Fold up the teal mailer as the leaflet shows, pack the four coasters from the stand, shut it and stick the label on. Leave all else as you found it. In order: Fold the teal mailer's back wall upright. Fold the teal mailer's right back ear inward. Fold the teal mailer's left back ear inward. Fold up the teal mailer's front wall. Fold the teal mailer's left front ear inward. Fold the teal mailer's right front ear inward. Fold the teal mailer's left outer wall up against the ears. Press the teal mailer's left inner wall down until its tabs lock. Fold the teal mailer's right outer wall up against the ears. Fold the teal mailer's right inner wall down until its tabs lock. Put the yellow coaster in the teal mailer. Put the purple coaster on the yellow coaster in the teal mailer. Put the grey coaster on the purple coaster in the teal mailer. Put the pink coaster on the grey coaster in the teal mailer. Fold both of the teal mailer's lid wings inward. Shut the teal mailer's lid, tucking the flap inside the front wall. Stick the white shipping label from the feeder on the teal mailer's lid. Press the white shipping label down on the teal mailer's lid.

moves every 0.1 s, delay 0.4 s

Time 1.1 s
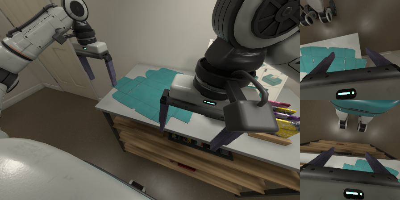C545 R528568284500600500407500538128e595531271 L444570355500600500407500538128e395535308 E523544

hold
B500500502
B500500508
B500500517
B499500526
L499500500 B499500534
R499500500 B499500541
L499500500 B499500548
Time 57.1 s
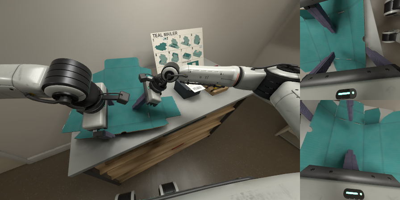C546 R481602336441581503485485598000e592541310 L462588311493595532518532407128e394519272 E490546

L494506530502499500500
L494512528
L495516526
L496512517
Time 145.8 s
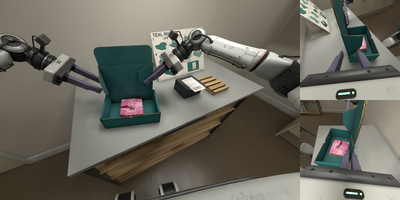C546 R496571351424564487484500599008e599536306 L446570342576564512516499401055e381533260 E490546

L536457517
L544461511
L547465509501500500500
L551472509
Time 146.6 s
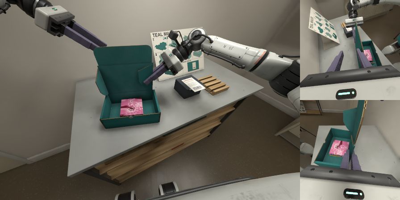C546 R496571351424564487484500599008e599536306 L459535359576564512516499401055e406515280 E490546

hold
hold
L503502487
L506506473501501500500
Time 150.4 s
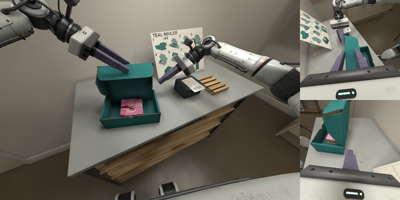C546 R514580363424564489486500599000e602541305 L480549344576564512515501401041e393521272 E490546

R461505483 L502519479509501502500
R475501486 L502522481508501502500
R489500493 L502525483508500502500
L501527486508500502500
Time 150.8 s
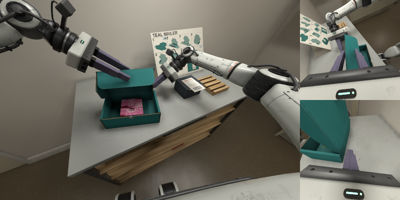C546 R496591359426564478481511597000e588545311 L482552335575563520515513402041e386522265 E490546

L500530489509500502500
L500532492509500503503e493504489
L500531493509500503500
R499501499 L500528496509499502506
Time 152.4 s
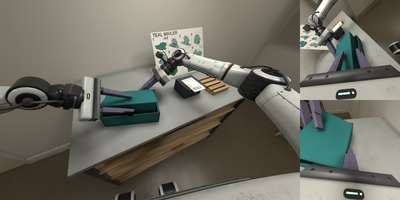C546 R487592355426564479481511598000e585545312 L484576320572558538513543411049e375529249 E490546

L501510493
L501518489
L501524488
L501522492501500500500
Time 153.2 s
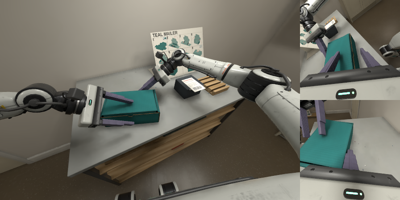C546 R487592355426564479481511598000e585545312 L484585314574561529511532406084e375533250 E490546

R518495509500502499530 L500498500502500501500
R537489517502504498500 L500494502504500501500e501492500
R548478512504504496500 L500494512504500501500
R550470500506502494500 L499497524
R551467495508502493500 L496499535
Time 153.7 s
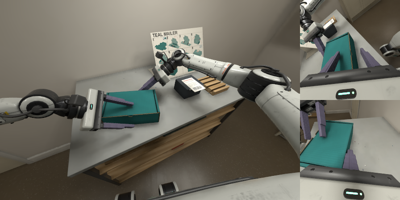C546 R487592355426564479481511598000e585545312 L484587314574560530511533406084e375534249 E490546

R552468492509502493500 L495500541
R552473487514502491500e545478467 L494500546500499500500
R551479482519501489500e547480459 L495500546
R548484478523501488500 L495500545
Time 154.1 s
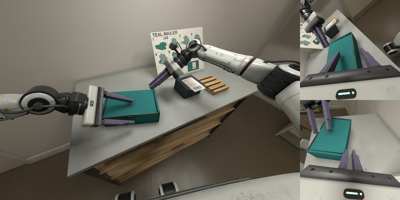C546 R505583359429569486486506599025e597539307 L484585319573560533510538408084e376532251 E490546

R546488477525501488500 L495500545
R546493480525500488500 L495500546
R546497484525500488500 L495497541
R547504490525500488500 L492483521
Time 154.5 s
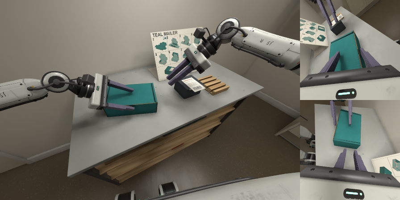C546 R528571353439579505489485598030e617530293 L481585338574560532510537407084e382536261 E490546

R549510493525501487500 L489470500500498500491
R550514496525501487500 L482474498495492498500
R546515498524500489500 L478488506488485496482e493485493
R528510499515500493500 L476500513484482495500e498489498
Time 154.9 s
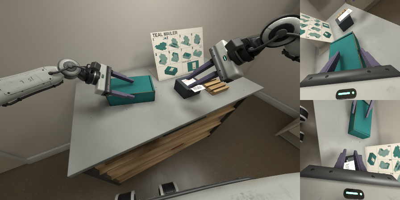C546 R548568345453580538485451586030e634531270 L479585356574560531510536407084e390540271 E490546

R510503499 L476507516484481494485e500493500
L476511517484480494500e501495501
L478509515485481495500e502497503
Re500502503 L488505509491489497500e502497503
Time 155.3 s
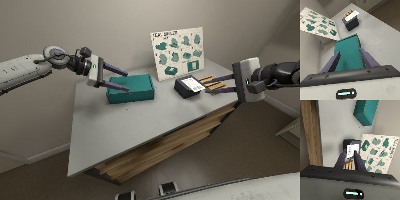C546 R569573343467566567475425562030e641537242 L472575358572560535522528407071e388534268 E490546

L496502503497496499500e501498501
hold
hold
hold
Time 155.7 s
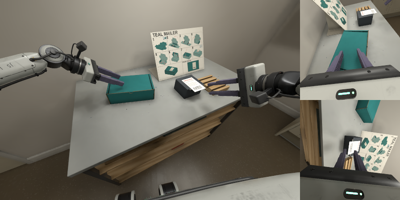C546 R572574343468564570474423558030e641537238 L462578365566563540550503413056e388532268 E490546

hold
hold
L501500500
R500500499
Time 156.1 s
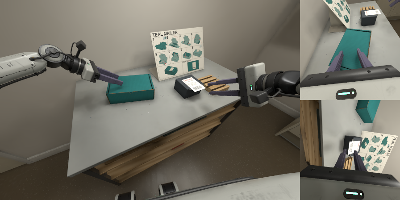C546 R572573343468564570474423558030e641538238 L461579365565564540553500415056e388531269 E490546

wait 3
R499509508508500503500 L498505497500499500500
R498518516516499507500 L497511495500498500500
R496520516518498508500e499508488 L497513495500497500500
R495517515516498507500e499515497 L498510497
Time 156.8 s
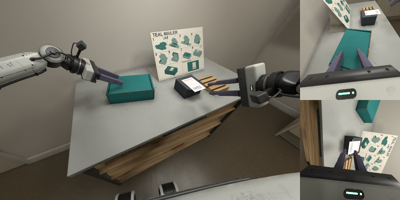C546 R572573343468564570474423558030e641538238 L461579365565564540553500415056e388531269 E490546

R494514516513499506500e498521506 L499508499
R492512516508499504500 L499509499
R490509518504499502500
R492505515501500501470
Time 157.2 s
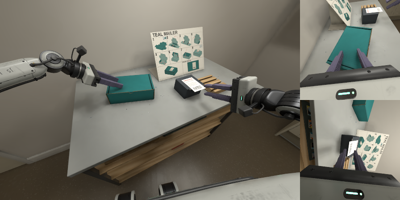C546 R571580349462545581481411541030e641539234 L460582364564564543555500417056e386532267 E490546

R497502508500500500500
hold
hold
L500508499497500501500
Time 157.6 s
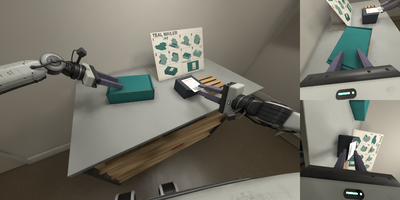C546 R567585356459534585485406530030e640546240 L460583364564563544556501417056e386533266 E490546

L500508499
R501500499497500499500
R502489497496500498500
R502471494497500498500
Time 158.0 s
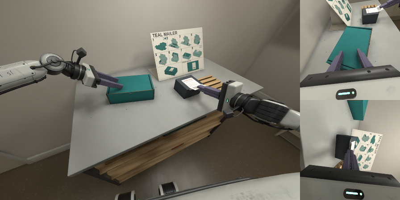C546 R567583358459532585486405529000e640547242 L460583364564563544556502417056e386533267 E490546

R499456491497500498500
R487455494494501497500
R467466501490503496500
R452476508487505496500
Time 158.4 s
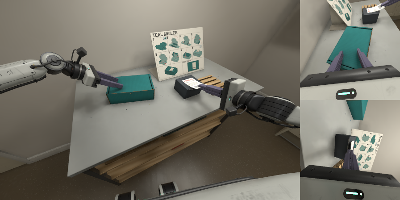C546 R568579356459535584485406532000e640544241 L460583364564563544556502417056e386532266 E490546

R446482512486506495500e477461584
R445486512487505495500
R444488511490505495500
R442493510493505497500
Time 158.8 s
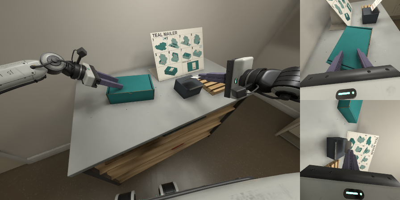C546 R558563355464547581481412543000e640539248 L460583364564563544556502417056e386532267 E490546

R440497509497506498500e442469553
R440502507502506499500e440477545
R440507505507505501500e440488538
R441512504510504503500e438499533
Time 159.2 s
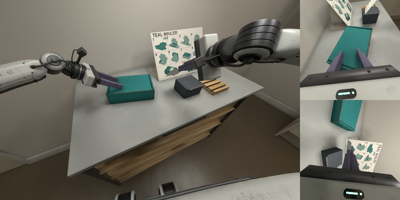C546 R534557359474563573479422559000e625521282 L460583364564563544556502417056e386532266 E490546

R441514503513504503500e435505529
R441516503515505503500e430512525
R442517502516505504500e427519519
R453513501513503504500e441517510
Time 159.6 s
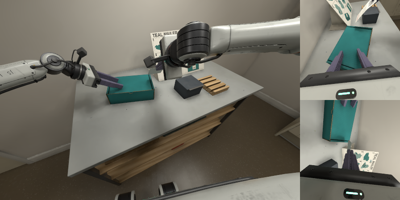C546 R508559362481560578485420558000e599511302 L460583364564563544556502417056e386532267 E490546

R476506500
hold
R501501501
hold
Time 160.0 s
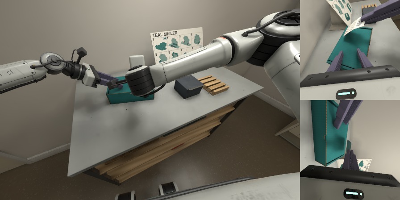C546 R483565362485541590493409540000e568516312 L460583364564563544556502417056e386532266 E490546

hold
hold
R500502502
hold
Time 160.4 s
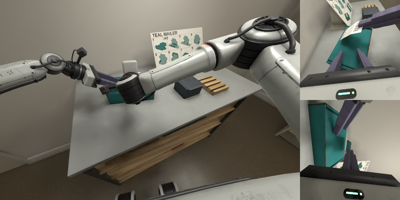C546 R480566362485538591494407537000e561518313 L460583364564563544556502417056e386532266 E490546

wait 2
R500512500
R500522499
R500526496
R501525494
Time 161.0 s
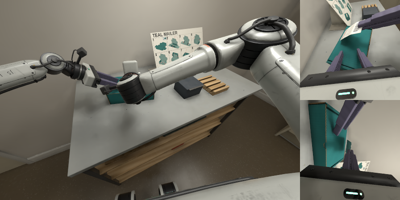C546 R480566363484538591494407537000e561518313 L460583364564563544556502417056e386532266 E490546

R501524492
R501520492500500500510
R501512495500500500509
R500505499
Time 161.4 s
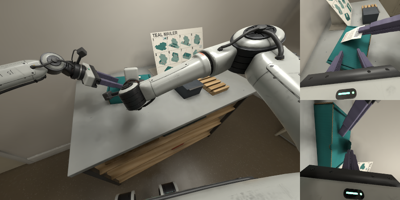C546 R480573362484538591494407537000e560522314 L460583364564563544556502417056e386532266 E490546

hold
R500500499
R501497491
R503493483e493487497
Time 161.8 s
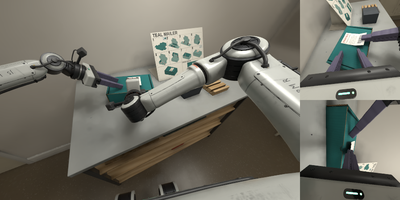C546 R481581359484537591494407537001e558527315 L460583364564563544556502417056e386532266 E490546

R503492479e491479496
R503493481e489480495
R502497488e493488497
R501499497500501499500
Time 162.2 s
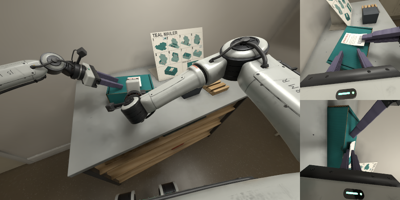C546 R481581357484538591494407537008e558527315 L460583364564563544556502417056e386532266 E490546

hold
R500501501500500500500
hold
hold
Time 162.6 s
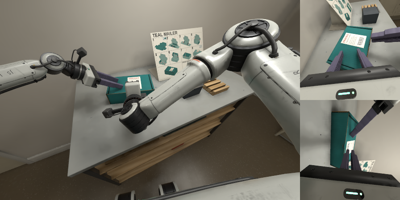C546 R482578349484537591494407537008e555519313 L460583364564563544556501417056e386532267 E490546

R496500522496500499492
R492500544492500499500
R492499553490500499500
R492500552489500498500
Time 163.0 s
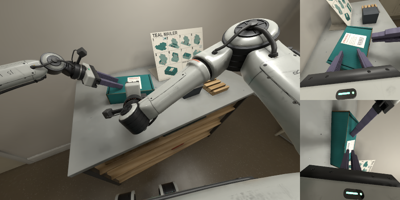C546 R483578349485537592494407537008e555519313 L460583364564563544556502417056e386532266 E490546

R492500551490500499500
R493503547491499499500
R495512531494499499500
R498519513
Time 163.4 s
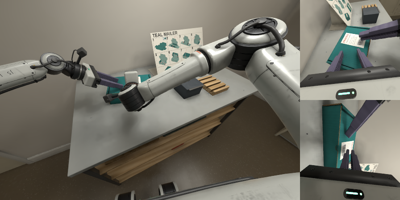C546 R480578364486546588492411545008e558518313 L460583364564563544556502417056e386532266 E490546

R500515495
R503506484
R504506477e506494499
R504507475
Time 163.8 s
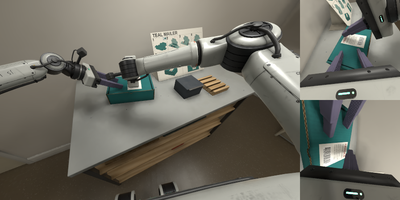C546 R477580382487557581490418556000e556521314 L460583364564563544556502417056e386532266 E490546

R503507475
R504507474
R504507474
R504507474
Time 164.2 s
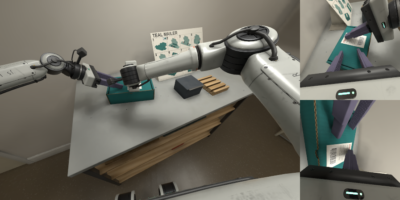C546 R478582378487556582491417555000e557521314 L460583364564563544556502417056e386532266 E490546

R503507474
R503507475
R502506483
hold
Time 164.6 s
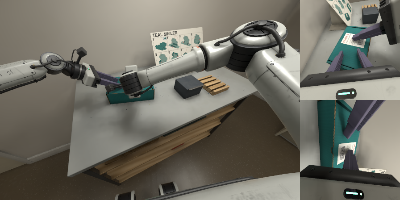C546 R480583368487555582491417555000e559520314 L460583364564563544556502417056e386532267 E490546

R500506496
hold
R501503496497500500510 L499505498498501500505
R505490495496500500500 L494491494
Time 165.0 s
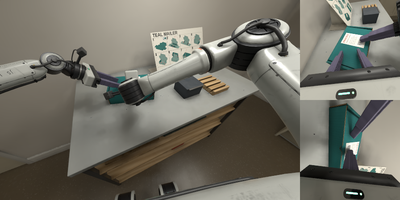C546 R481583360487555582491417555000e559519313 L460583364564563544556502417056e386532267 E490546

R513474495495500499540 L486474489498500500519
R527461497492500498535 L476459481
R539457499488500498540 L466456473499500500515
R545458500487500498535e549475483 L461457469
R543461500488500498500e543480482 L463461471
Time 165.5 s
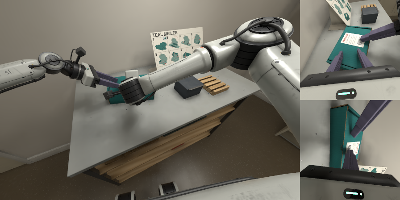C546 R482581358487558581491418557010e561517313 L459582362564564543555501417061e385532265 E490546

R526475500492500499500e525489488 L478476481
R509492501 L493492493
R501501501
hold
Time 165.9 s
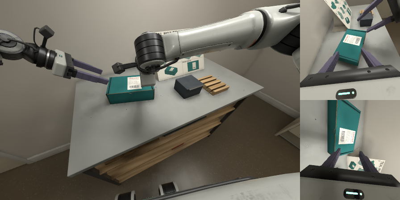C546 R497564358488569571489428568080e579507308 L445563352564564543556500417090e377526253 E490546

hold
hold
hold
R501499500
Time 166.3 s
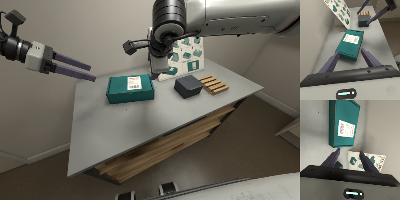C546 R504558358489574566488433573080e586504305 L440557347564564542556500417090e375524247 E490546

hold
R500500500
hold
hold
hold
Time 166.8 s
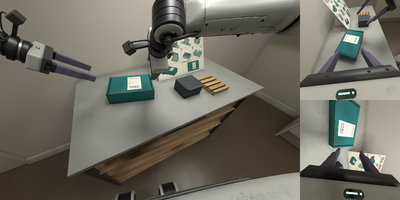C546 R504558358489574566488433573080e586504305 L440557347564564542555500417090e375524248 E490546

hold
hold
hold
hold
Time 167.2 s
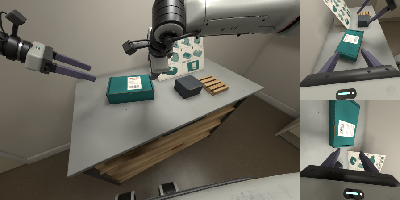C546 R504557358489574566488433573080e586504305 L440557347564564542555500417090e375524248 E490546

hold
hold
hold
hold
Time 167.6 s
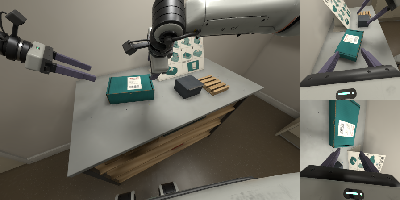C546 R504558358489574566488433573080e586504305 L440557347564564542555500417090e375524248 E490546

done
